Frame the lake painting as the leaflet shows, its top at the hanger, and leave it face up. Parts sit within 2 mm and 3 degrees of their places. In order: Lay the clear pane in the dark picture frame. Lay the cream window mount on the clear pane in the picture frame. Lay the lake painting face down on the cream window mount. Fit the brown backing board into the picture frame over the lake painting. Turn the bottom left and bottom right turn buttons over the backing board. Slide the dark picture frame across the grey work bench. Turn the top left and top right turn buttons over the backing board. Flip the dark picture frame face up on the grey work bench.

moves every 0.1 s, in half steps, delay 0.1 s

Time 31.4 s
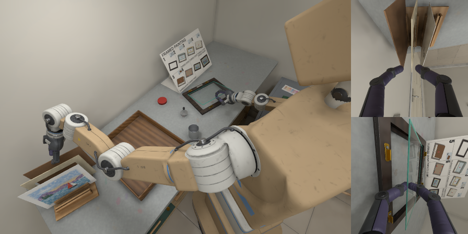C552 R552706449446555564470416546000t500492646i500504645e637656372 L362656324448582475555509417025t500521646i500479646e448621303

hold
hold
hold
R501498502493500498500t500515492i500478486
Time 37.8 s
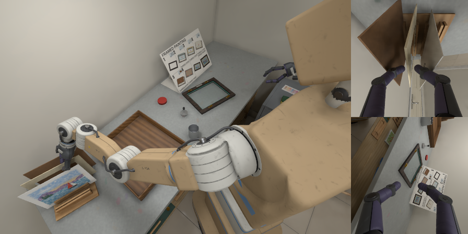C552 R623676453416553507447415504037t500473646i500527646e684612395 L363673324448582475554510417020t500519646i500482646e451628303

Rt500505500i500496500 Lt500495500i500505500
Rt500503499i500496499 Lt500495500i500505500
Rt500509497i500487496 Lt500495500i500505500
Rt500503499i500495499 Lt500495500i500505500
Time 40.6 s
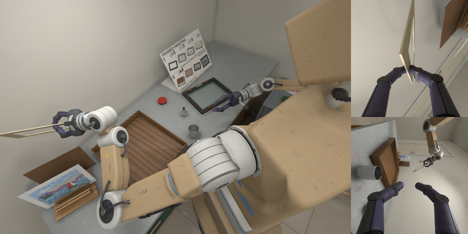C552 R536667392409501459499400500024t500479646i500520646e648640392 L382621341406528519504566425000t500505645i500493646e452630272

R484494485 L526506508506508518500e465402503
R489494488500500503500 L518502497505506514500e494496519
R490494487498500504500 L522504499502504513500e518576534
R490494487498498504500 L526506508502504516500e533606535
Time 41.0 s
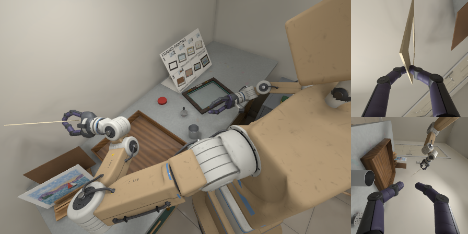C552 R532666389409497458503400501024t500479646i500520646e643642391 L388623344405514528489569429000t500505645i500493646e445611269

R488492487498498504500 L525504507503502518500e547608523
R488492487 L539510509502506523500e562608506
R489494486498500504500 L568518517502514533500e572598493
R490494487 L589524526501524534500e572580476
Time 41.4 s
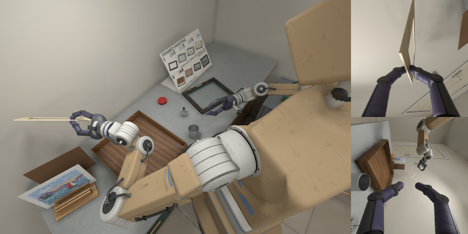C552 R529665386410494457505400502024t500479646i500520646e640643390 L395624347406500533476568430000t500505645i500493646e453632272

L594526530497532530500e562552456
R500496497501500502500 L587522527494540519500e529506436
L581520525493550510500
L570518520495556504500
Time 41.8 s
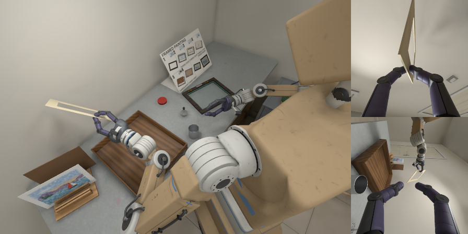C552 R528665385410492457507400503024t500479646i500520646e638643389 L416630354421486560445559441000t500505645i500493646e464639260

L559514516496558498500
L548508514498556494500
L546504515500556493500e433364510
L542502513500556490500
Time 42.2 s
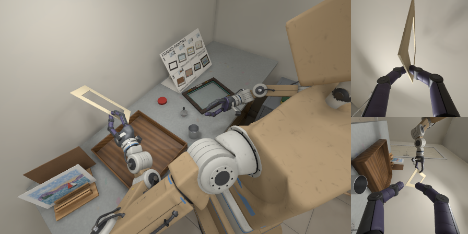C552 R527665385410493457507400503024t500479646i500520646e638643389 L428633358452489587428561468000t500505645i500493646e451613253

L542498513500558487500t500474483i500541468
R504496499 L543494511500556487500e463412575
L540492507500554487500e486454538
L542494503501552484500e494480515
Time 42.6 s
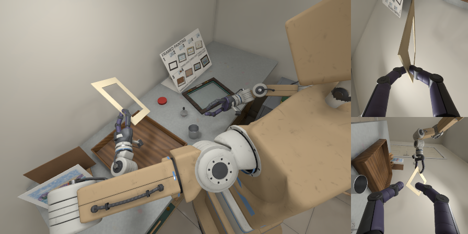C552 R528664385410493457507400503024t500479646i500520646e639643389 L436633361485492599426568495000t500505645i500493646e443594266

L547502500497552480500e499496506
L553510498493550478500
L558514497491548474500
L562526493487544470500
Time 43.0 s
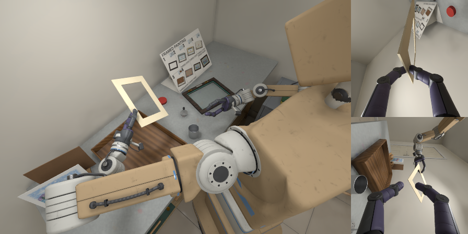C552 R528664385410493457507400503024t500479646i500520646e639643389 L449636362526494596444580520000t500505645i500493646e442593266

L569540489481540467500
L568546484479532468500
L565546484477526470500
L558544484479518471500
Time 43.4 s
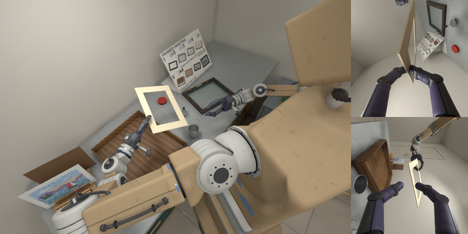C552 R528664385410493457507400503024t500479646i500520646e639643389 L462645359545497589468593519000t500505645i500493646e445601260

L554542485480514473500
L549540486481512474500
L546540485482510476500
L540536487483508480500
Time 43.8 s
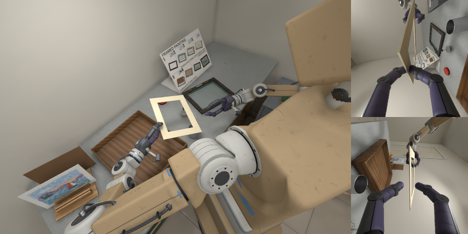C552 R528664385410493457507400503024t500479646i500520646e639643389 L473654356554499584489599508000t500505645i500493646e448610257

L532526489486508485500
L520512493493504490500
L509504496
hold
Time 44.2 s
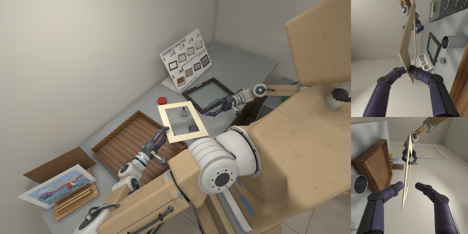C552 R528664385410493457507400503024t500479646i500520646e639643389 L478660355557500582500600500000t500505645i500493646e450615256

L502498499498502501500
L503496500
L504496499500500500500
L503496498
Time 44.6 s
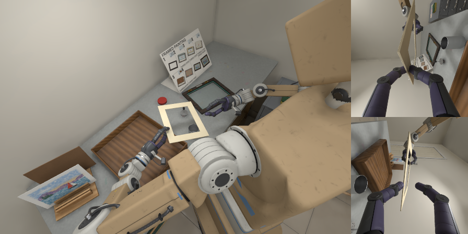C552 R528664385410493457507400503024t500479646i500520646e639643389 L479660355558501582500600499000t500505645i500493646e450615256

hold
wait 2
R504498499
R506498501
hold
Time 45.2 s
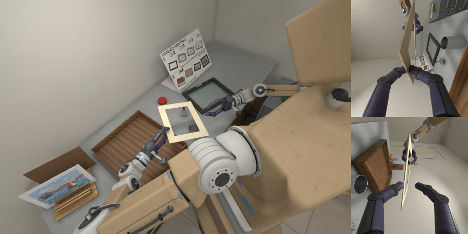C552 R528664385410493457507400503024t500479646i500520646e639643389 L479660355558501582500600500000t500505645i500493646e450615256

hold
R500498497
R494502492497500502500 Lt500474484i500542467
R486508485492502503500
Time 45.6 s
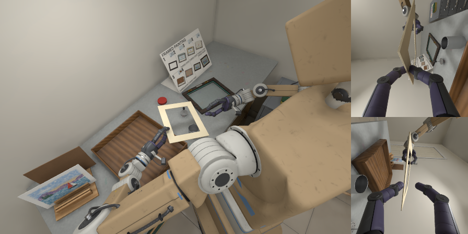C552 R528665385410492457507400503024t500479646i500520646e639643389 L479660355558501582500600500000t500505645i500493646e450615256

R479514478489506506500
R474516475488508507500
R473510477489506506500
R475502483494502505500
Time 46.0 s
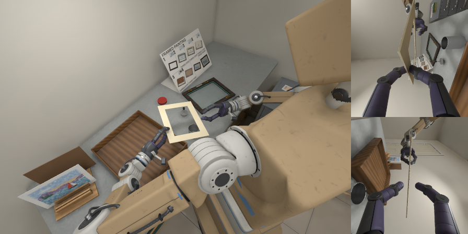C552 R522668380409485461512401511024t500479646i500520646e632648383 L479660355557501582500600500000t500505645i500493646e450615256

R476496488
R477494492
R482494493
R488494494
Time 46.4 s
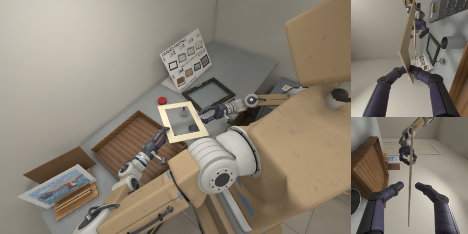C552 R517668379409483462513402513024t500479646i500520646e628648382 L479660355557501582500600500000t500505645i500493646e450615256

R495496496
hold
hold
Rt500505500i500495500
hold
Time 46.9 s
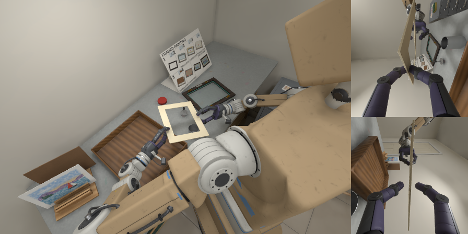C552 R515667378409483462513402512024t500479646i500520646e626648381 L479660355558501582500600500000t500505645i500493646e450615256

Rt500505500
Rt500505500i500495500
Rt500505500i500495500
Rt500505500i500495500
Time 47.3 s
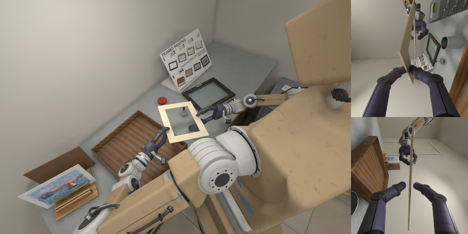C552 R515667378409483462513402512014t500485646i500515646e626648381 L479660355558501582500600500000t500505645i500493646e450615256

Rt500505500i500495500
Rt500505500i500495500
Rt500505500i500495500
Rt500504500i500495500
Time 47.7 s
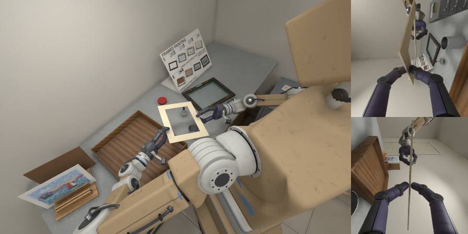C552 R515667378409483462513402512002t500491646i500510647e626648381 L479660355557501582500600500000t500505645i500493646e450615256

Rt500511495i500484492
Rt500521487i500468480
Rt500529479i500458467
Rt500528480i500460468
Rt500529481i500459468
Rt500528481
hold
Lt500480489i500534477
L502500499t500493497i500513494
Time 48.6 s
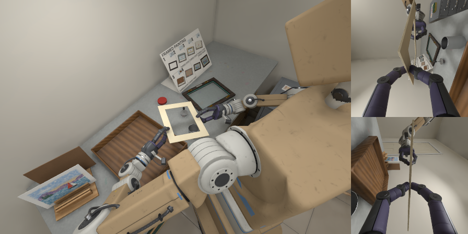C552 R515667378409483462513402512000t500495645i500507646e626648381 L479660355558501582500600500000t500505645i500493646e450615256

L500504497t500501500i500499500
L499506496t500503500i500497500
L494508495t500504500i500495500
L477504490t500514500i500488500
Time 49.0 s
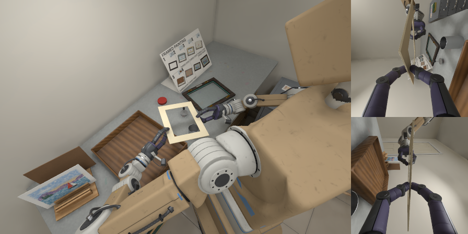C552 R515668378409483462513402512000t500495645i500507646e626648381 L478662354557500582500600500002t500509646i500490646e450616256

L458500487
R503498500500502500500 L442494493498494504500t500509500i500492500
R506498505502504499500 L433488507496488508500i500497500
R518502524508514497500 L421482528494480515500
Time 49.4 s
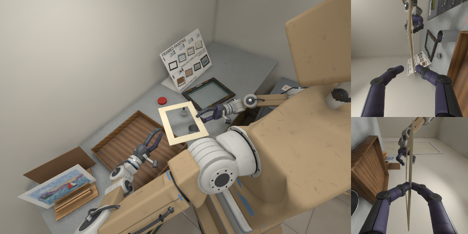C552 R515668378409484463513402512000t500495645i500507646e626648381 L468662353555502583498600498025t500521646i500480646e450616256

R530508547514524495500 L410478547492472519500
R542512566513536490500 L407476549490466520500
R546514575509542488500 L405478543488466521500
R551516582503546488500e563516481 L399478538488464521500
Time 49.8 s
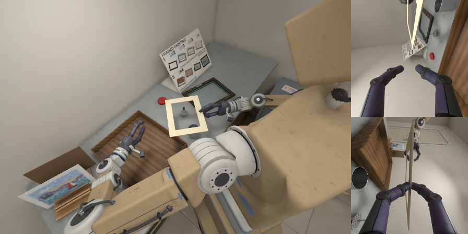C552 R521671390402492481508400502000t500495645i500507646e637651380 L447658362536514592486599490025t500521646i500480646e448610258

R549516583500548487500 L395480533490464520500
R548510584498548487500 L395480526489464518500
R549506586495548486500 L392482518486462518500
R546500585495550486500 L391482514486460518500
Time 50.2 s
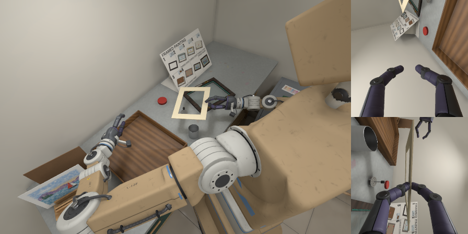C552 R531674410401502515498400501000t500495645i500507646e649654376 L424655369510526596477594477025t500521646i500480646e445605261

R546498585495550486500 L392484506486460518500
R547500587493550488500 L390486497485460516500
R546504585492548489500 L392488488484460515500
R542516583490546490500 L393490480482458513500
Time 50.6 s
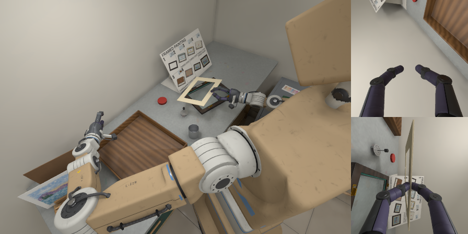C552 R542675432415515551488401509000t500495645i500507646e652656371 L396653369477536590475588459025t500521646i500480646e444604264

R538526579490544490500 L394490472481458512500
R532532566491540492500 L397492462479458508500
R527530553492532496500 L403496453478456507500
R520524537495522496500 L409494441476454505500
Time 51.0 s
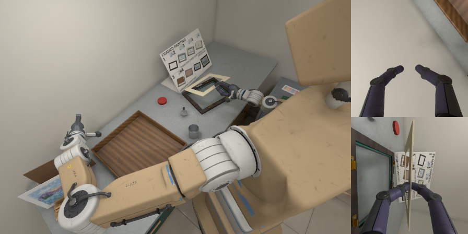C552 R549681446432523570486403518000t500495645i500507646e647658369 L375652363452544576483580443025t500521646i500480646e444606266

R513516525496516498500 L417496432474454502500
R507506512 L426494420472454499500
L437496412469454495500
L453498403466456491500
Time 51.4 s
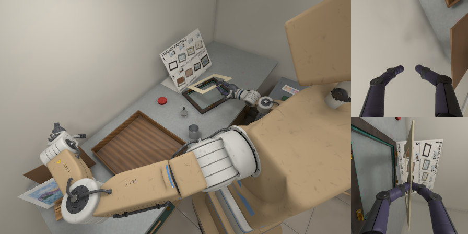C552 R551685451439525575487403522000t500495645i500507646e642658368 L356652347432555548504568427025t500521646i500480646e443607271

L470498395464456485500
L491502394463458480500
L508506397462464476500
Rt500527483i500458468 L523510410464472475500
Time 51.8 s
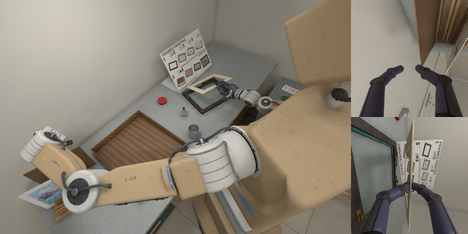C552 R551685451439525575487403522000t500495645i500507646e642658368 L351653321432573506538543418025t500521646i500480646e441605280

L530510426468478477500
L529508449476486481500
L524504465484492485500
L517500480488496491500
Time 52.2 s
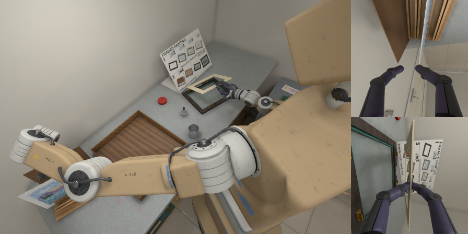C552 R551685451439525575487403522000t500495645i500507646e642658368 L355656310442581487551523417025t500521646i500480646e441604284

hold
hold
L504498499500498500500
hold
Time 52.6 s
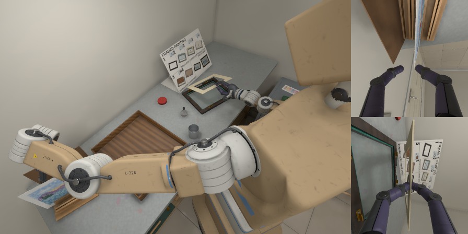C552 R551685451439525575487403522000t500495645i500507646e642658368 L356656308445582483553519417025t500521646i500480646e441603286

L506496498
hold
hold
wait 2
R503508500498500497500
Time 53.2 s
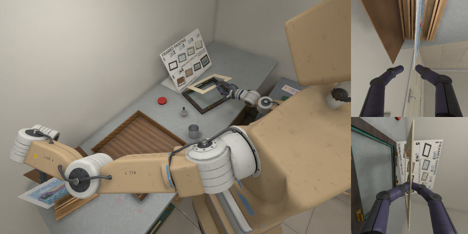C552 R551685451439525575487403522000t500495645i500507646e642658368 L356656308445582483554519418025t500521646i500480646e441603286

R501518502494500492500
R500528503489500488500
R500534503488500487500i500458467
R498530501490500490500
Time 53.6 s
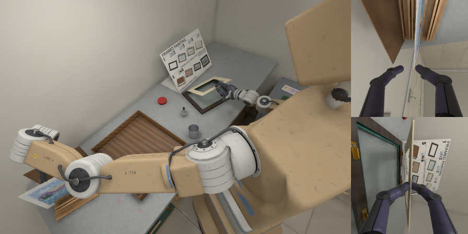C552 R551690451441533573481406527000t500495645i500507646e640658369 L356656308445582483554519418025t500521646i500480646e441603286

R497520500
R496512498
R496506498
R496502495497500500500
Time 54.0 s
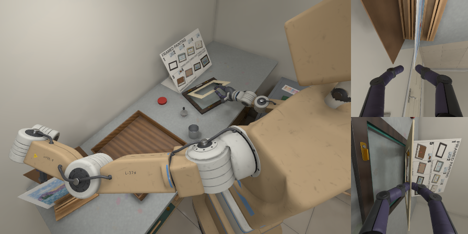C552 R549695452442538572478407530000t500495645i500507646e638657370 L356656308445582483554519418025t500521646i500480646e441603286

R499504496493500498500
R503510498488500497500e500492513
R509514498485500496500
R510518500486500495500 L504496499
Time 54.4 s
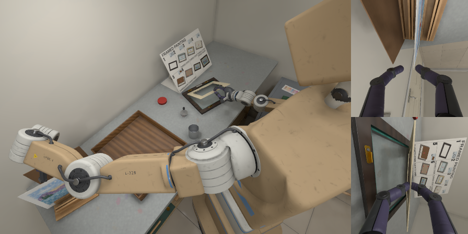C552 R549697451443543570476410536000t500495645i500507646e637656371 L356656308445582483554519418025t500521646i500480646e441603286

R510522500488500494500
R508524494488498494500
R508522494488500494500
R506520495491500494500
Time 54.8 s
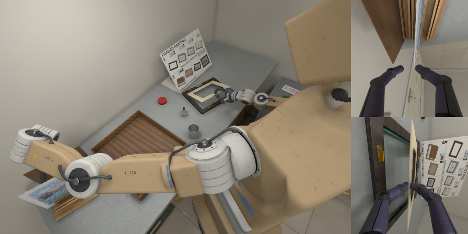C552 R551703450445552565472415544000t500494646i500506645e637656373 L356656308445582483554519418025t500521646i500480646e441603286

R505514496495500496500
R503506498496500498500t500529481i500460469
hold
hold
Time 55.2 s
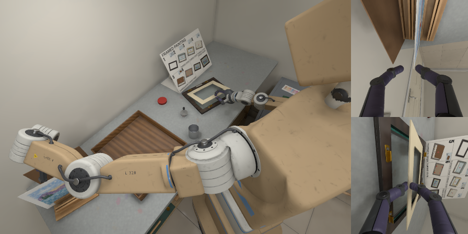C552 R551705450446555564470417546000t500493646i500506645e636655373 L356656308445582483554519418025t500521646i500480646e441603286

R501498502495500496500t500523486i500467478
R499496506487500492500t500508496i500488494
R497496510479500488500t500499500i500501500
R496496511474500485500t500498500i500504501
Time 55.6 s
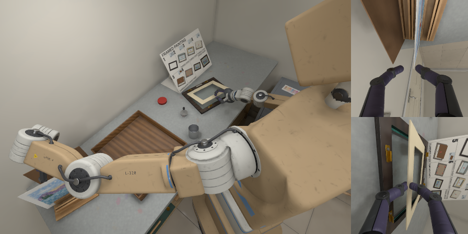C552 R551705450448560560467420551000t500491647i500506645e635655374 L356656308445582483554519418025t500521646i500480646e441603286

R496498511471500481500t500496499i500506500
R497500510471500481500t500484499i500519501
R498500507471500481500t500479498i500524500
R498502504472500483500t500484499i500516501
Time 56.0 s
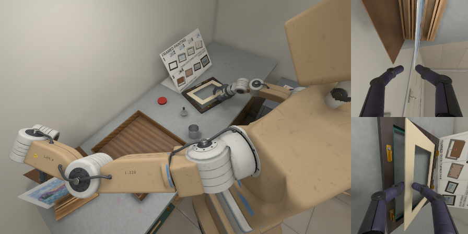C552 R550707452457577547458437565019t500481646i500517646e628649381 L356656308445582483554519418025t500521646i500480646e441603286

R498504504474500485500t500495500i500506501
R498504504475500486500t500502500
R500500503479500488500t500503501i500498500
R503494508486502491500e431418521
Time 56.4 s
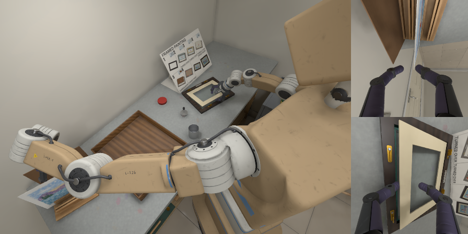C552 R549709454466588532452455575039t500472646i500528647e615636388 L356656308445582483554519418025t500521646i500480646e441603286

R508498494488500491500t500502501e454454502
R511504474490498493500t500502500e488500491
R515498476t500500499e517534490
R516496478e526544488
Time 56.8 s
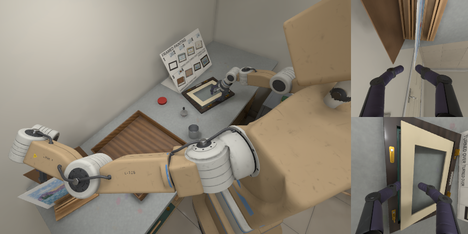C552 R550709452470592525450463578035t500475646i500527647e609630389 L356656308445582483554519418025t500521646i500480646e441603286

R514488479499500498500e522538483
R514472482t500499500e519532486
R508452484494504495500
R504438485485512484500
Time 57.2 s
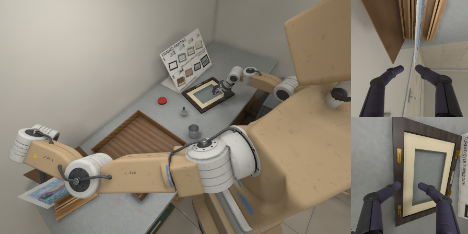C552 R552705449472593524450464579037t500473646i500527647e613637386 L356656308445582483554519418025t500521646i500480646e441603286

R497424480480522480500
R495410466480532477500
R498408457490538483500
R503418450507534492500
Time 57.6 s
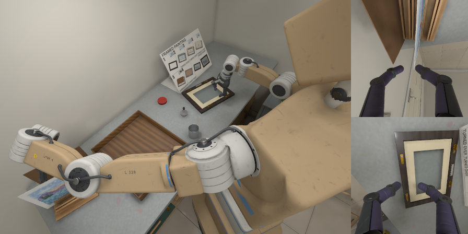C552 R551689444489598516462481590037t500473646i500527647e607631387 L356656308445582483554519418025t500521646i500480646e441603286

R507432450520530503500
R511434444533528511500
R513438438543524518500
R516450438550516523500
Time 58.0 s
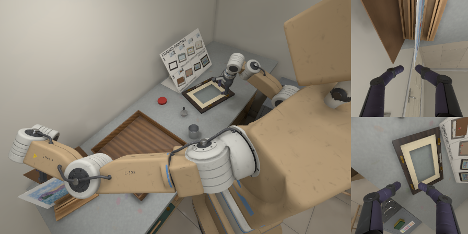C552 R553674433490593536483462591037t500473646i500527647e610643378 L356656308445582483554519418025t500521646i500480646e441603286

R516462441551508529500
R518474444549496536500
R518484444541484539500
R523496433532472523500e593422588
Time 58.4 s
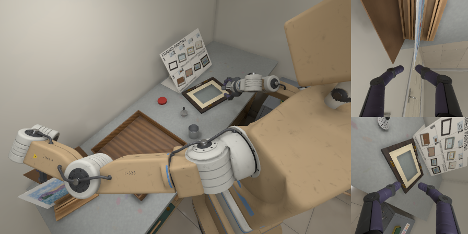C552 R556666422472569567499430571037t500473646i500527647e633649381 L356656308445582483554519418025t500521646i500480646e441603286

R528502420526464505500e548408581
R525502419523466488500e505440546
R521500424523472478500e481486512
R514498442520482477500e477512492
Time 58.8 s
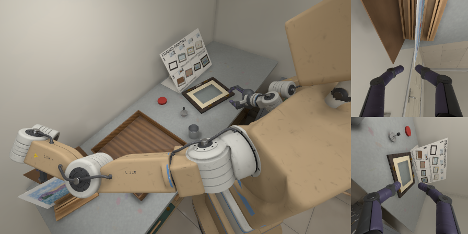C552 R561665404454552571483415551037t500473646i500527647e643632399 L356656308445582483554519418025t500521646i500480646e441603286

R512498459515490484500
R507500480508496491500
R504500492504498495500
hold
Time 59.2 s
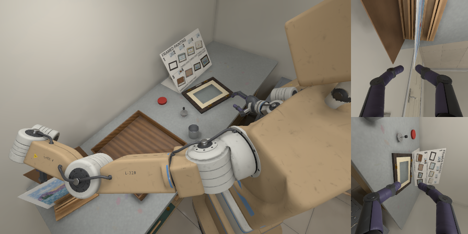C552 R562665399454550573474414543037t500473646i500527647e641633397 L356656308445582483554519418025t500521646i500480646e441603286

hold
L505508496t500501500i500499500
L505522496
L506536495
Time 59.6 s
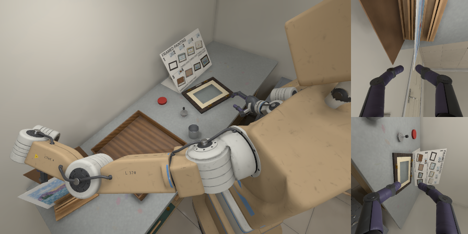C552 R562665399454551573473414543037t500473646i500527647e640634397 L356658308445582483554519418026t500521646i500479646e441603286

L506540495500502500500i500499500
L506534495
L505524496500500500500
L506520498
